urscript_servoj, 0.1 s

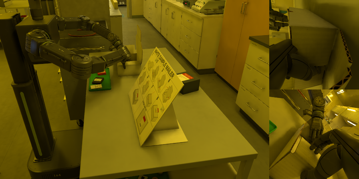R joints 73 45 -82 93 126 -41 -65, 528 -53 79, 12 39 -91, 4 91 40, 45, tips 12 5 104, 20 64 106, 5 63 105, -9 34 56, -18 33 50. L joints 78 54 -98 97 111 -21 -90, 579 149 26, 65 -13 -74, 13 99 -6, 0, tips 13 -35 104, 20 -44 106, 5 -44 104, -9 -36 47, -18 -35 43. Torso joints 695. Base. Camera 404 -1365 621, 12 86 -49, 99 -15 -2
servoj([1.2702, 0.7900, -1.4342, 1.6301, 2.2016, -0.7197, -1.1296]) # right
rq_move(112) # right
set_thumb([0.012, 0.005, 0.104]) # right
set_index([0.020, 0.064, 0.106]) # right
set_middle([0.005, 0.063, 0.105]) # right
set_ring([-0.009, 0.034, 0.056]) # right
set_little([-0.018, 0.033, 0.050]) # right
servoj([1.3607, 0.9481, -1.7072, 1.6989, 1.9370, -0.3671, -1.5642]) # left
rq_move(255) # left
set_thumb([0.013, -0.035, 0.104]) # left
set_index([0.020, -0.044, 0.106]) # left
set_middle([0.005, -0.044, 0.104]) # left
set_ring([-0.009, -0.036, 0.047]) # left
set_little([-0.018, -0.035, 0.043]) # left
set_torso([0.695])
set_base([0.000, 0.000, 0.0000])

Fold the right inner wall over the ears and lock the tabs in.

servoj([1.2870, 0.7816, -1.4528, 1.6266, 2.1792, -0.7236, -1.1039]) # right
rq_move(130) # right
set_thumb([0.012, 0.006, 0.104]) # right
set_index([0.020, 0.058, 0.105]) # right
set_middle([0.005, 0.058, 0.105]) # right
set_ring([-0.009, 0.034, 0.055]) # right
set_little([-0.018, 0.033, 0.049]) # right
servoj([1.3499, 0.9438, -1.7024, 1.6910, 1.9465, -0.3723, -1.5801]) # left
set_thumb([0.021, -0.073, 0.078]) # left
set_index([0.013, -0.019, 0.090]) # left
set_middle([0.004, -0.029, 0.096]) # left
set_ring([-0.009, -0.035, 0.047]) # left
set_base([0.000, 0.000, 0.0001])
